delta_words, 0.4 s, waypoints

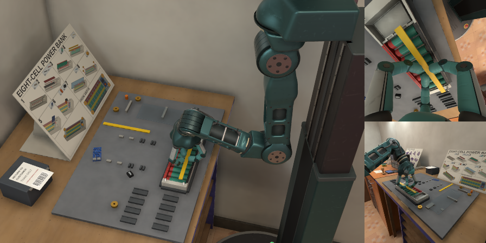R 8 1219 1115, 0 100 0, 26 0 -96, 16, tips 0 -16 135, 15 9 136, -14 8 135. Base. Camera 1267, 0 68 73, 100 0 0

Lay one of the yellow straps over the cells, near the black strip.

R right 1 down 13 near 2 cw 2 close 15t500501499i497498498m502499498 B500500500
